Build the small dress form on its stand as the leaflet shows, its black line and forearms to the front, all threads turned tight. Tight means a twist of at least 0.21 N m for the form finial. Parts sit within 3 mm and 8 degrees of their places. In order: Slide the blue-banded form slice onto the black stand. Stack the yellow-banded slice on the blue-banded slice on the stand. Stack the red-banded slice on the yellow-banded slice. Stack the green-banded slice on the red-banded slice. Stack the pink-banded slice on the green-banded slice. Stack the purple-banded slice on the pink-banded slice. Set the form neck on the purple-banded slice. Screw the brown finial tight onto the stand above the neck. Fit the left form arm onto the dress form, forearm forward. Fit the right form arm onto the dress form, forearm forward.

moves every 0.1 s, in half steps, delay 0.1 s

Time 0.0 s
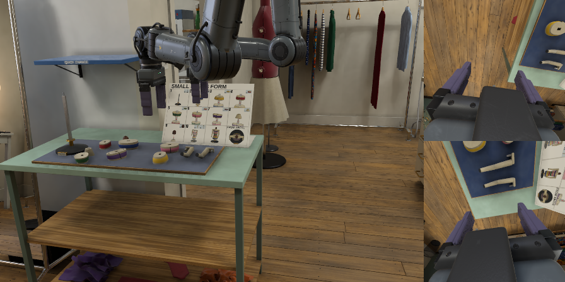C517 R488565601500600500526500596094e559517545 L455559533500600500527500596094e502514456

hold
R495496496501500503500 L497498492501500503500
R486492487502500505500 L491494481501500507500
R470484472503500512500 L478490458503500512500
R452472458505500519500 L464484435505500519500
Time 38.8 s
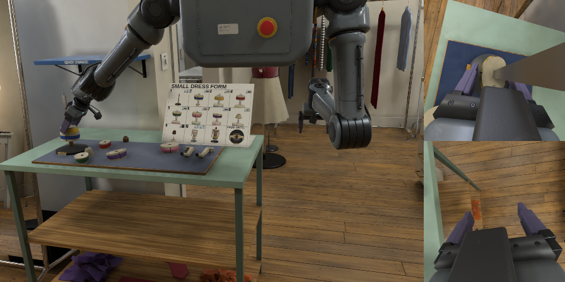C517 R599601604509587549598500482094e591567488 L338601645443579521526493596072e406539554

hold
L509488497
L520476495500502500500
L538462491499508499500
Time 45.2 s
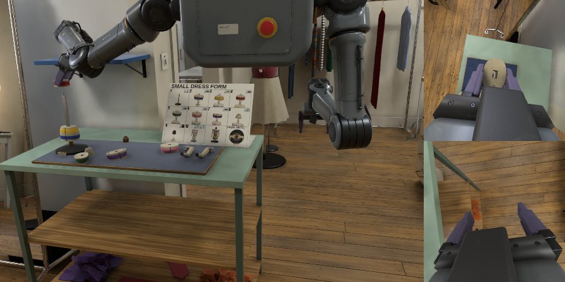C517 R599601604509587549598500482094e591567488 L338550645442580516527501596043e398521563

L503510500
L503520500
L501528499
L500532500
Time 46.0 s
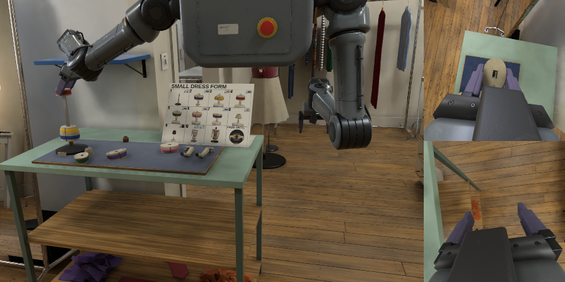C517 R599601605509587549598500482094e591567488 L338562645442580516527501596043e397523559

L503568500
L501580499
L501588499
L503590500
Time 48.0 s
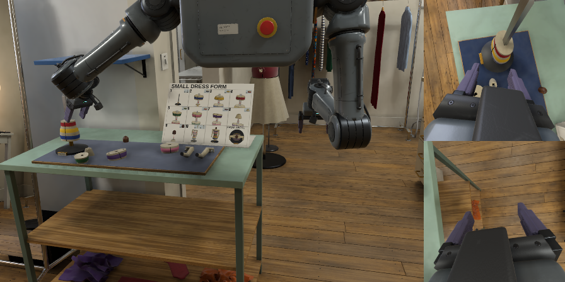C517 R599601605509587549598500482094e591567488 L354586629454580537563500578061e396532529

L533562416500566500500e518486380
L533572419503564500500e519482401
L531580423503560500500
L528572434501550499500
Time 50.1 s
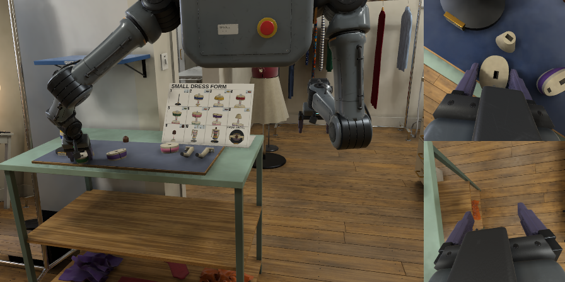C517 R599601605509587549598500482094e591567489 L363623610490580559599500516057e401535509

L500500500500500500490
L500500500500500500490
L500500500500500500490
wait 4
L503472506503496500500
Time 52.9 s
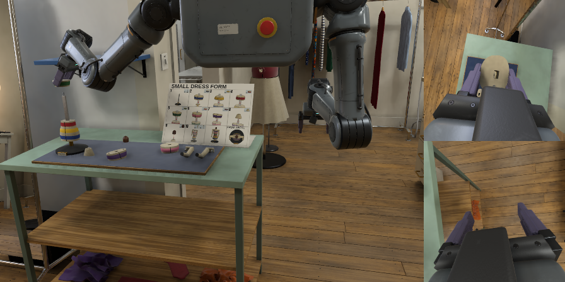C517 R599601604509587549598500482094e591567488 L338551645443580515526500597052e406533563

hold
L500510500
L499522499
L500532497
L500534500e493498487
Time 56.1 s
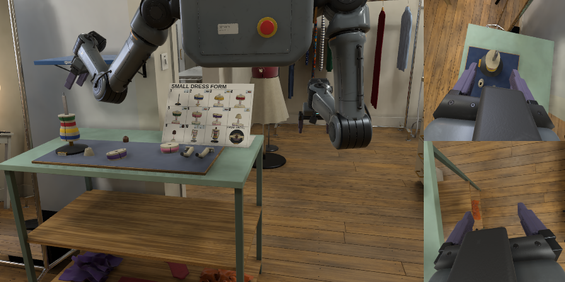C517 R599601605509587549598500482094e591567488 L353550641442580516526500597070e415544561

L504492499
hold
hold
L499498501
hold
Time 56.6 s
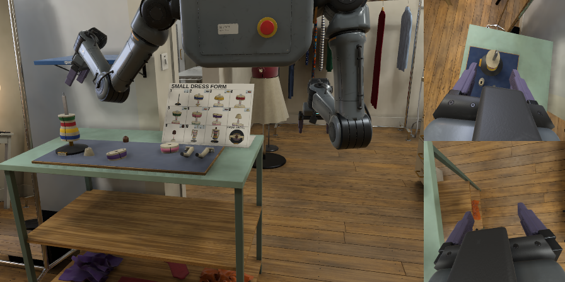C517 R599601604509587549598500482094e591567488 L354549640442580515526500597070e416544562

R500490500e500490500 L500490500e501490501
R500474500e500474500 L500476500e501474501
R500460500e501462501 L500460500e501462501
R500452500e504460502 L500450500e501458504
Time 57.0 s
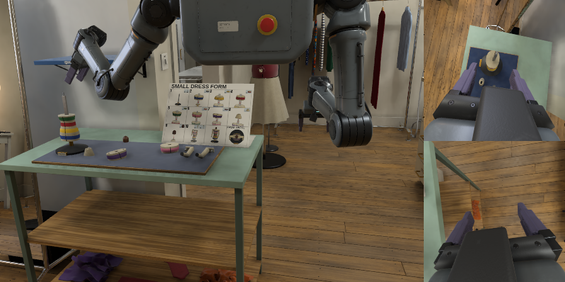C517 R599598604509587549598500482094e591565489 L354546641442580515526500597070e416541563

R500452500e504460502 L500452500e501458504
R500456500e501460501 L500456500e500458503
R500460500e500460500 L500460500e500460500
R500466500e499460499 L500466500e499462496
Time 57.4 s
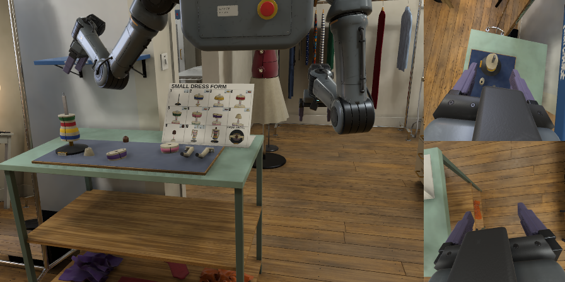C517 R599587604509587549598500482094e592556489 L354536641442580515526500597070e416532563

R500478500e494464497 L500478500e497466491
hold
L500500500
hold
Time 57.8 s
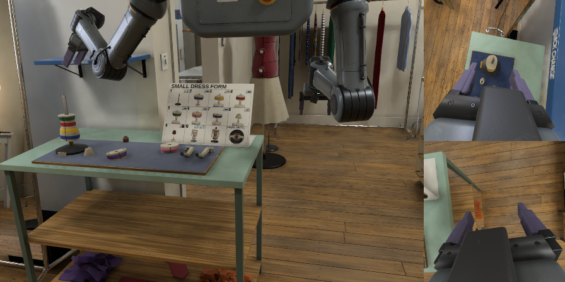C517 R599583604509587549598500482094e591549488 L354531640442580515526500597070e416525562

hold
hold
R500500500 L510504499500498500514
L523510498
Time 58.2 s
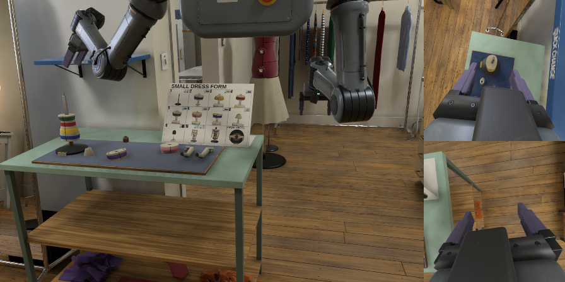C517 R599582604509587549598500482094e591549488 L354531641442580515526500597070e416525562

L541518497500496497500
L560526496499492496500
L574534496499490496500
L581540495500488497500
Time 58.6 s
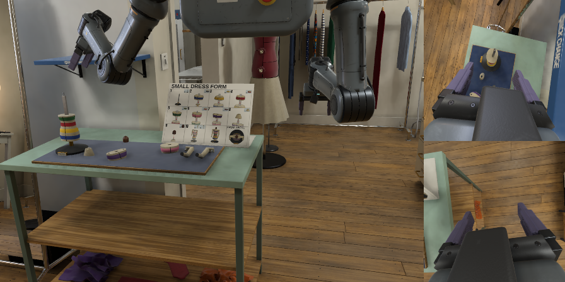C517 R599582604509587549598500482094e591549488 L363534640443581513522500598084e421530561

L582544493500488497500
L582546493499490496500
L581548495499490496500e536524488
L581552495499490496500
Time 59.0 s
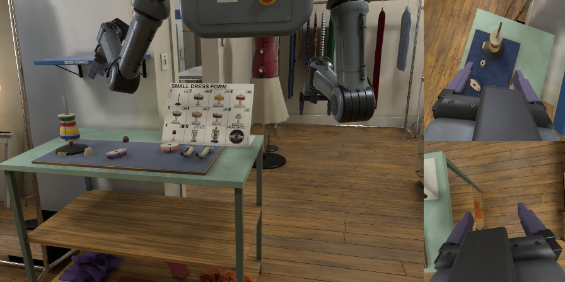C517 R599582604509587549598500482094e591549488 L381544638444583508514500599084e428536557

L582556496499490496500
L584558495500488494500
L582560493500488494500
L582562493499490496500
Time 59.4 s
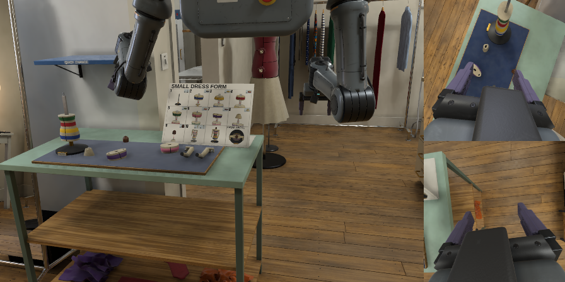C517 R599582604510587549598500482094e591549489 L399556637446584503505500600084e434540553

L581566495499490496500
L582568496502490496500e523510492
L584572495502490496500
L584576495500490494500
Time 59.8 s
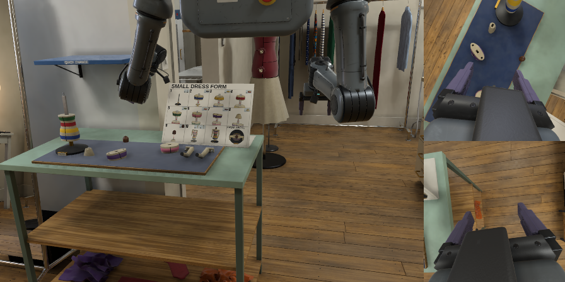C517 R599582605510587549598500482094e591549488 L420573635449586498496500600084e439543550

L582578493500490494500
L582578493502490496500
L584582495502488496500
L582584496500488494500
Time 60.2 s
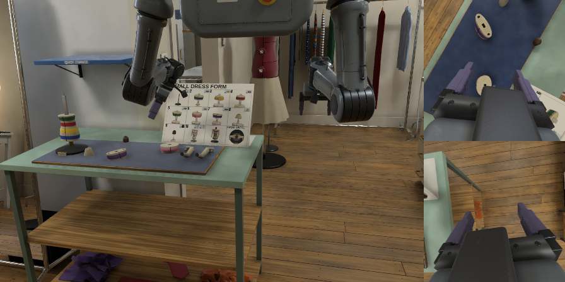C517 R599582604509587549598500482094e591549488 L436588633452587495489500599084e441544550

L575580497500490494500
L565572496502492496500
L547552497
L528532498500498497500
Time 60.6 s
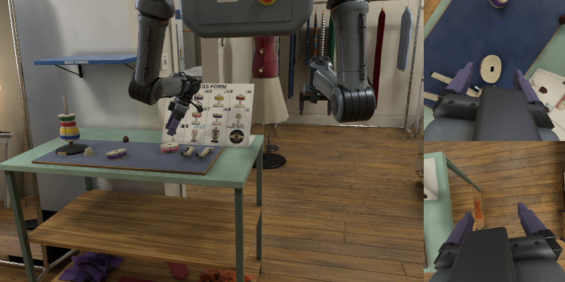C517 R599582604510587549598500482094e591549488 L454608632455589491480500598084e447544555

L514514500
hold
hold
hold
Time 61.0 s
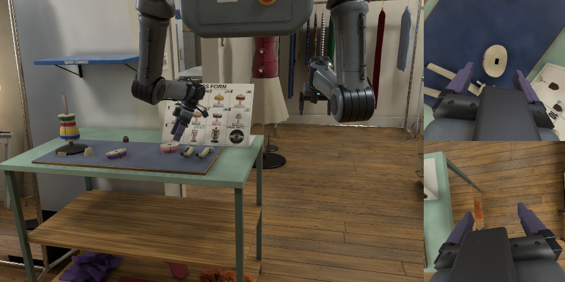C517 R599582605509587549598500482094e591549488 L457610632456589490479500598084e448544556

hold
L496506498
L492514497
L486528497
L480540497
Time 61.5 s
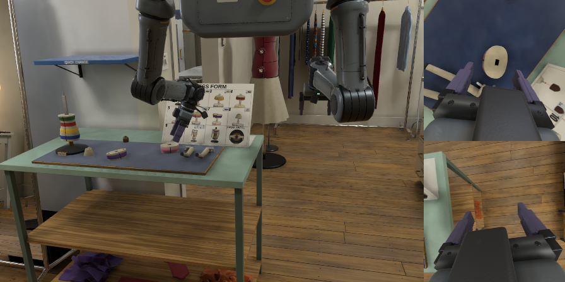C517 R599582604509587549598500482094e591549488 L456612632456589490479500598084e447544556

L479542495
L479542495500500500460
L485532495500500500460
L490518498501500499460
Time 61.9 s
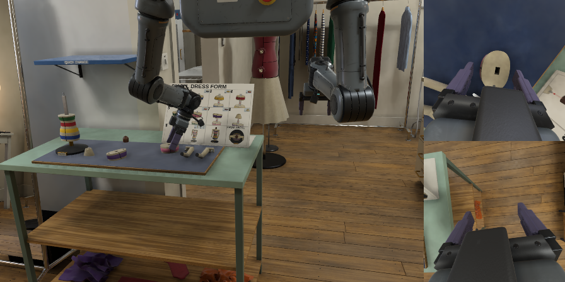C517 R599582604509587549598500482094e591549488 L451622631455589490479501598084e445543557

L496508498
hold
L500500500500500500460
L501500501500500500460
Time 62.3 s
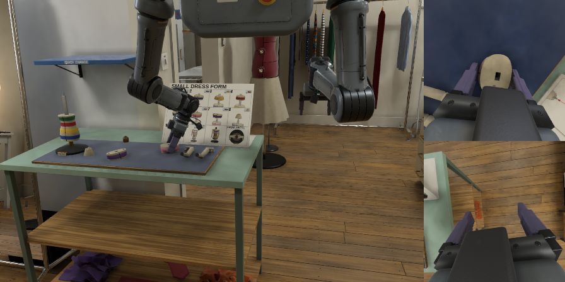C517 R599582604509587549598500482094e591549488 L450624630456589491479500598061e445543557

L501500501500500500490
L500500500500500500490
L500500500501500501490
hold
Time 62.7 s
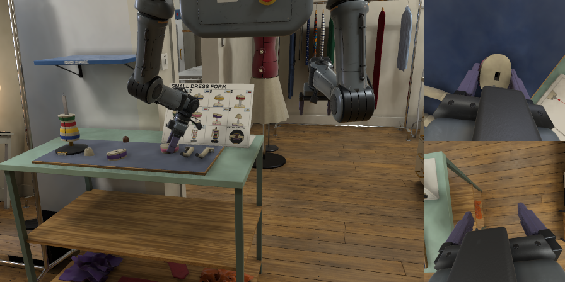C517 R599582605509587549598500482094e591549488 L450624630456589491479500598059e445543557

hold
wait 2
L494478497
L485452493500502500500
L461422482497504500500
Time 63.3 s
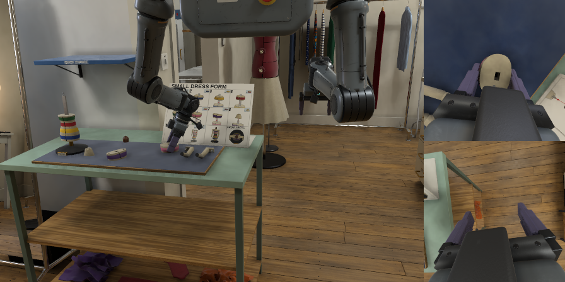C517 R599582605509587549598500482094e591549488 L450622630456589491479499598059e444543556

L436402473497506500500e483510442
L417408468500508500500e483508439
L406424468500510503500e483506442
L403432471499512501500e487502452
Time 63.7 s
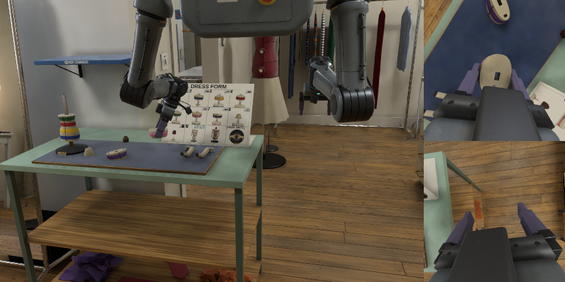C517 R599582605509587549598500482094e591549488 L435601624456590494485499599059e439545540

L403434477499510501500e492502463
L406436482499510501500e496500476
L405440488499512501500e499500487
L407442492499510501500e499500499
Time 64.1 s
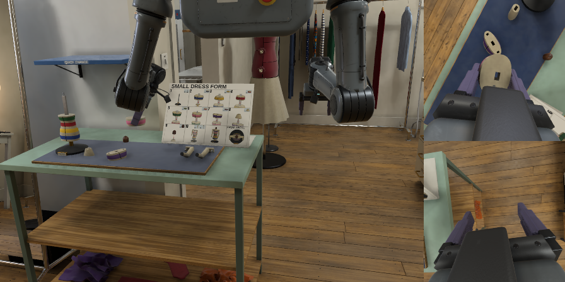C517 R599582604509587549598500482094e591549488 L416588620455589497493500600059e438546535

L408444497501510501500e497498511
L407446504501510501500e492494521
L408450508499510501500
L409450515499512501500
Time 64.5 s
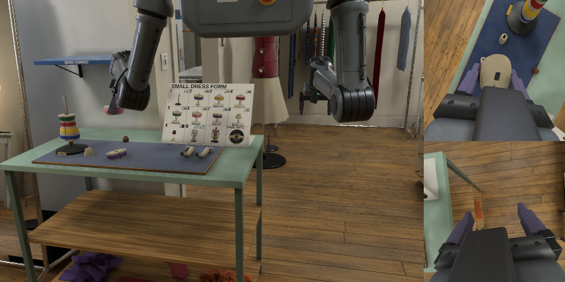C517 R599582604509587549598500482094e591549488 L395576620455589501501500600059e438545537

L410452519500512500500
L410454522501510501500
L410456528501510501500
L412460535500512500500
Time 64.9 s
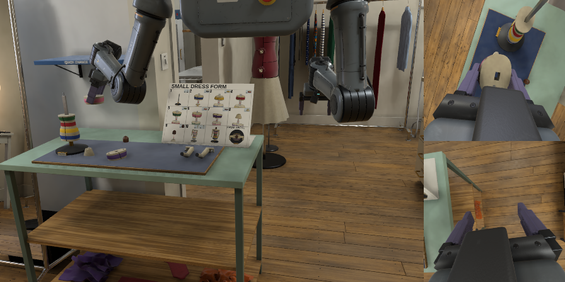C517 R599582604509587549598500482094e591549488 L372564625455589505511500599059e429540549

L413462539500510500500
L413464545501510501500
L414466549501512501500
L420470549500512500500
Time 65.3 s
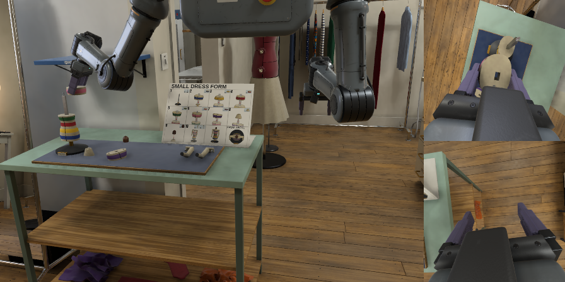C517 R599582604509587549598500482094e591549488 L355557633456589508518500598059e420531556

L428474549500510500500e441426537
L448482536501506501500e457440525
L468490522
L488500511
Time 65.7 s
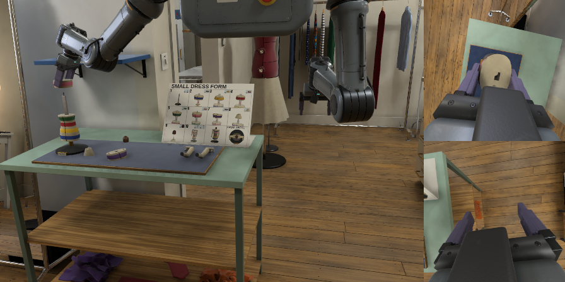C517 R599582605509587549598500482094e591549488 L340551643456589511525501597059e408516564

hold
hold
hold
L500508500
L500518500
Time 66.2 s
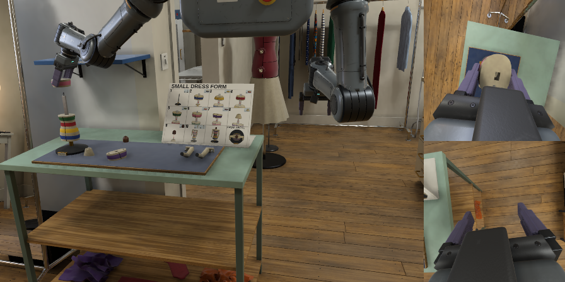C517 R599582604509587549598500482094e591549488 L338551644456589511525500597059e407514565

L501528499
L501532499
L500532500
L500530500
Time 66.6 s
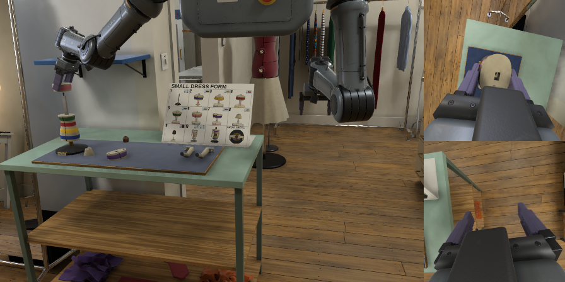C517 R599582604509587549598500482094e591549488 L338556644456589511525500597059e407515564

L500534500
L500544500
L500560500
L500570500
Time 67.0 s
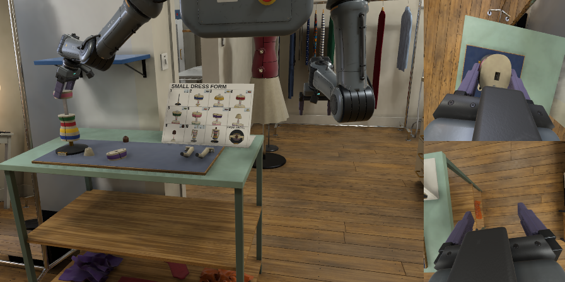C517 R599582604509587549598500482094e591549488 L338566644456589511525500597059e407516563

L501568499
L500558500500500500518
L500540500
L500520500
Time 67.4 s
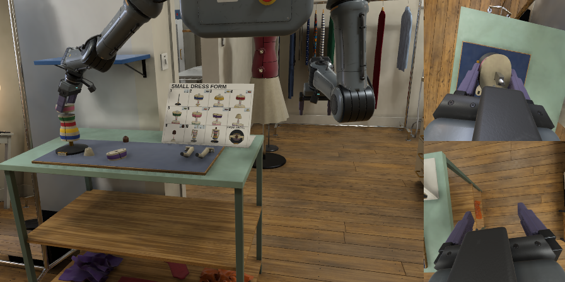C517 R599582604509587549598500482094e591549488 L338580644456589511525501597059e408516563

L501508501
hold
L500500500
hold
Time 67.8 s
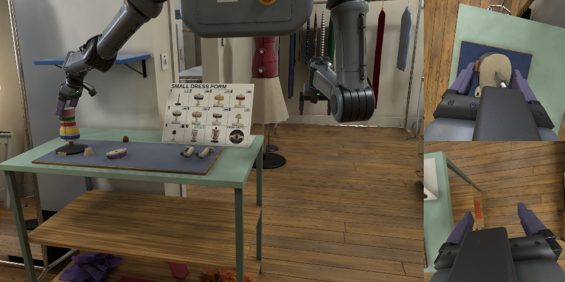C517 R599582605509587549598500482094e591549488 L338582644456589511525500597077e408516564

hold
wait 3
L507488499
L517474498
L536458491500502500500
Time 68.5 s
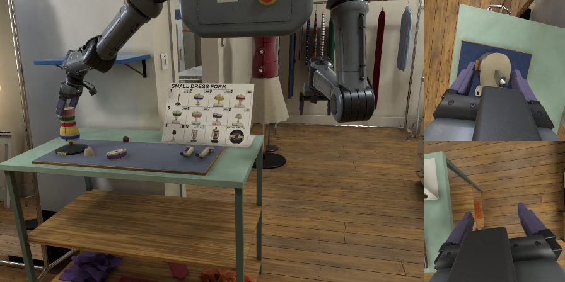C517 R599582605509587549598500482094e591549488 L340579644456589511525500597077e408518562

L554446484500506500500
L573456475500512500500
L586476468500516503500
L591500462500516503500e546556444
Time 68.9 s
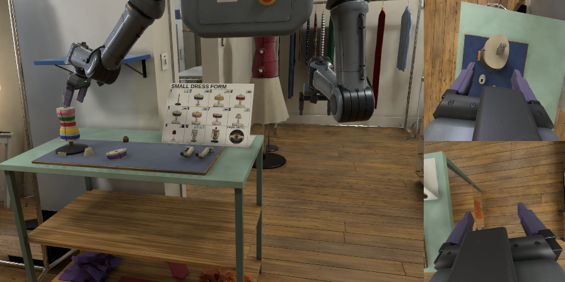C517 R599582605509587549598500482094e591549488 L353570640456589514531500595077e412526555

L591516460501518501500e546550444
L590522461501520501500e548546440
L591526462500520503500
L593530464501520501500
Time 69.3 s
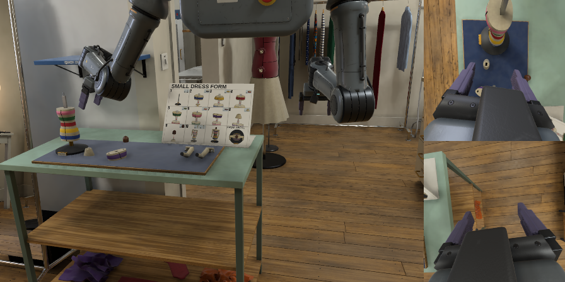C517 R599582604509587549598500482094e591549489 L373573631457588522545500590077e422538541

L591532465500520500500
L584530467500520500500
L574526471501516501500
L553520480501512501500
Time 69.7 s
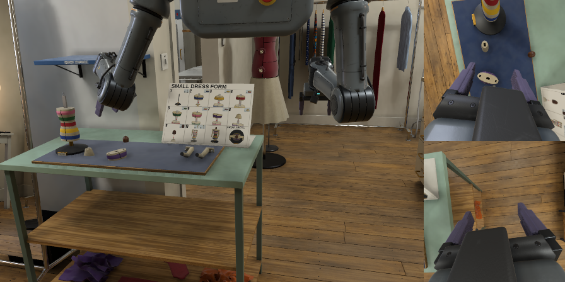C517 R599582604509587549598500482094e591549489 L394580622459587529558500581077e428541521

L530514488500508500500
L513506496
hold
hold
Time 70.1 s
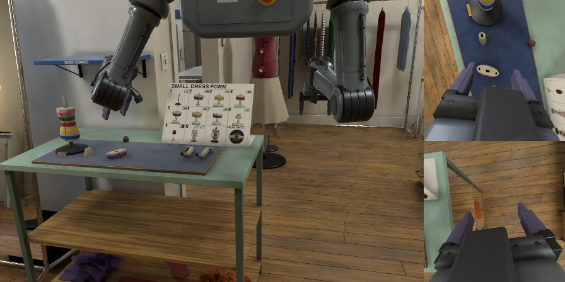C517 R599582604509587549598500482094e591549489 L398582620460586531561500579077e427540518

L500500500
B501500499
B510501494
B525502485
B538502477
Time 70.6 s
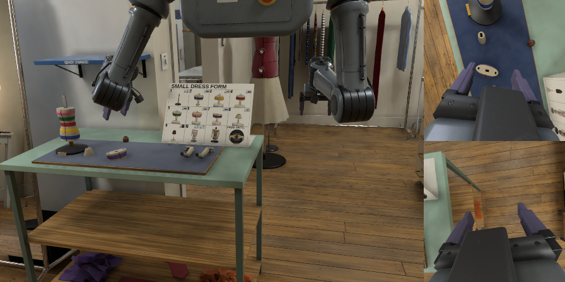C517 R600583604510587549598500481094e591549490 L399582621460587530562501579077e427540520

B545502473
B543502474
B533502480
B517501490
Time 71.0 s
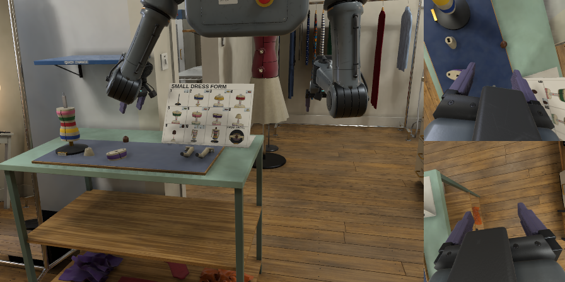C517 R610582618514587548596500474094e592549503 L411582650463587534568500574077e431540545

hold
hold
hold
hold
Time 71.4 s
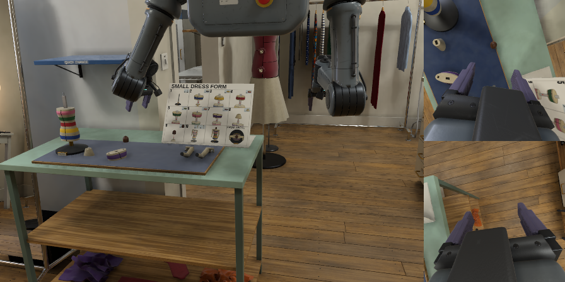C517 R612583620514587548596500472094e593549505 L414582655463587534569500573077e432540551

hold
hold
hold
hold
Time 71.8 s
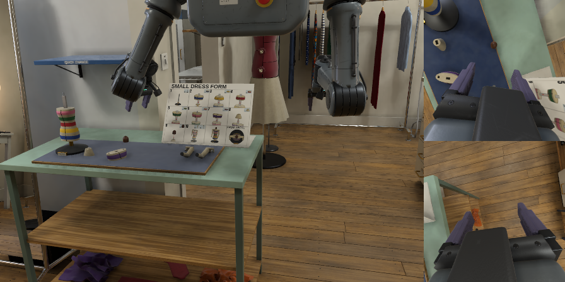C517 R612582620514587548596500472094e593549505 L414582656464587534569500573077e432540551

L498500490500502500517
L494500479502504501500
L490506460502508501500
L483510443502514501500
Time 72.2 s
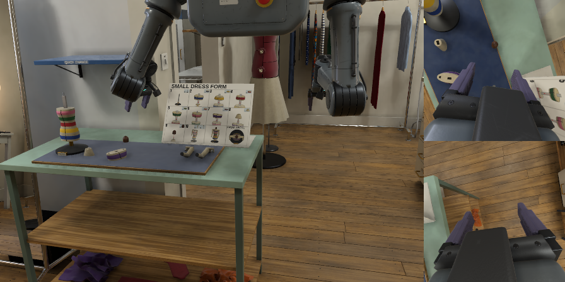C517 R613582620514587548596500472094e593549506 L413582653464586536570500571077e431538545

L480518431503516503500
L478528424505518504500
L478538421503518503500
L478546421504518501500
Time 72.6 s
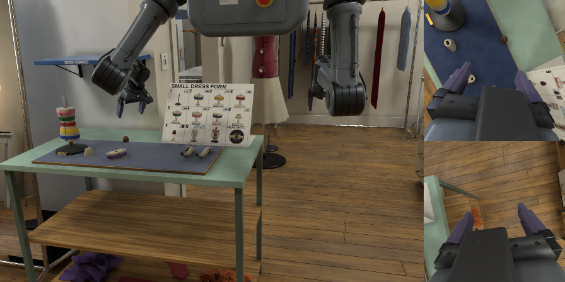C517 R612582620514587548596500472094e593549506 L409586639466585541578500563094e423528530

L480558422504518501500
L477566420505518504500
L479566427505516504500e531484448
L484564436503514503500e538500462
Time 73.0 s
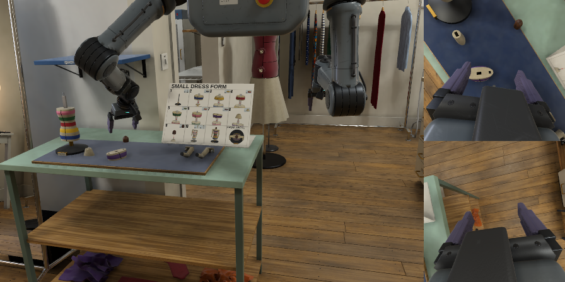C517 R612582620514587548596500472094e593549506 L403599622471583548586500551094e420515514

L491550455503510500500
L494530474503506500500
L495514488
hold
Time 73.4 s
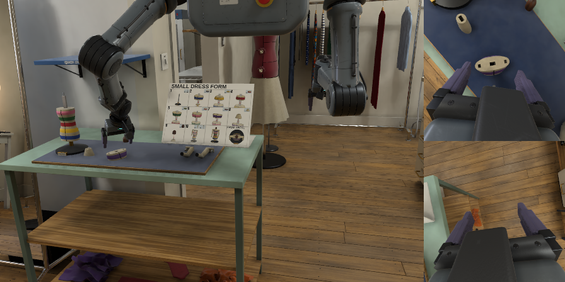C517 R612582620514587548596500472094e593549506 L400610611475582552590500544094e426515508

hold
hold
hold
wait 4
L497506503
